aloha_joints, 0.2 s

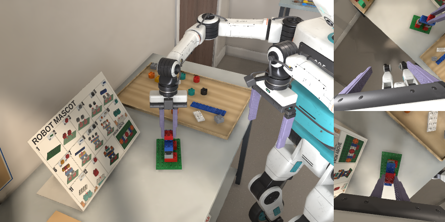R joints 88 40 -94 79 -85 76 152, 564 -215 108, 7 16 -98, -91 41 0, 31. L joints 109 25 -85 108 111 -97 85, 368 60 277, 0 0 -100, 0 -100 0, 128. Torso joints 352. Base. Camera 977 673 1001, -32 -71 -63, -91 42 0
[1.901, 0.438, -1.481, 1.883, 1.929, -1.691, 1.483, 1.00, 1.541, 0.707, -1.632, 1.373, -1.489, 1.330, 2.649, 0.24, 0.352, 0.000, 0.000, 0.000]

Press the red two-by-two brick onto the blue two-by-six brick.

[1.901, 0.438, -1.481, 1.883, 1.929, -1.691, 1.482, 1.00, 1.537, 0.706, -1.633, 1.373, -1.491, 1.327, 2.649, 0.00, 0.352, 0.000, 0.000, 0.000]
